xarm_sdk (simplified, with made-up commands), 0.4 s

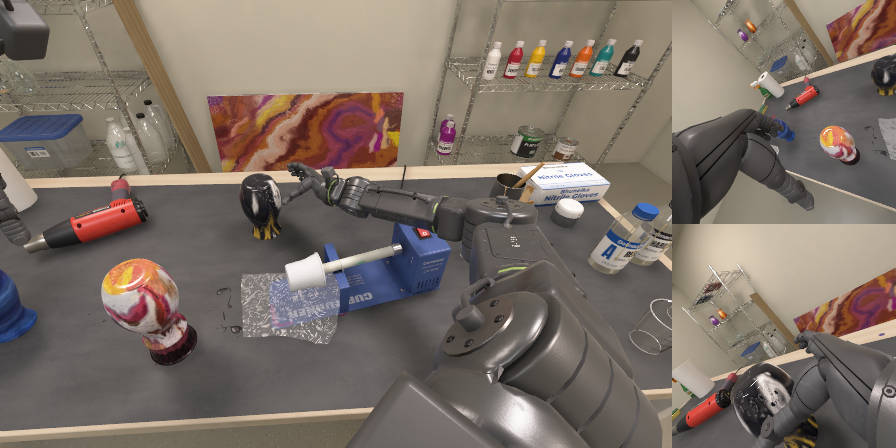R 633 -463 152, 71 66 -25, 68 -73 2, 81, tips 12 -31 89, 18 110 89, 3 111 90, -11 111 88, -25 104 72. L 458 -38 436, 0 0 -100, -100 0 0, 81, tips 13 10 103, 18 -89 104, 3 -90 105, -11 -90 102, -24 -88 86. Camera 109 -65 606, 49 -56 -67, -75 -66 0
right.set_servo_cartesian([632.7, -463.3, 152.3, 175.3, -75.4, 47.5])
right.set_gripper_position(850)
right.move_thumb(12.4, -30.8, 88.8)
right.move_index(17.6, 110.4, 89.3)
right.move_middle(3.2, 110.9, 90.5)
right.move_ring(-10.7, 110.9, 87.9)
right.move_little(-25.5, 103.5, 71.9)
left.set_servo_cartesian([457.7, -37.9, 436.0, 179.9, 0.0, -89.9])
left.set_gripper_position(850)
left.move_thumb(12.7, 10.3, 103.3)
left.move_index(17.7, -89.0, 104.3)
left.move_middle(3.3, -89.5, 105.3)
left.move_ring(-10.5, -90.1, 102.1)
left.move_little(-23.7, -87.9, 85.7)

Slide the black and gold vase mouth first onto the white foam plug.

right.set_servo_cartesian([663.1, -435.4, 126.8, 175.4, -75.4, 47.4])
right.move_thumb(12.4, -27.8, 92.3)
right.move_index(17.6, 107.9, 91.8)
right.move_middle(3.2, 109.4, 91.9)
right.move_ring(-10.7, 106.9, 90.9)
right.move_little(-24.5, 101.5, 73.9)
left.set_servo_cartesian([457.8, -37.7, 435.9, 180.0, 0.0, -89.9])
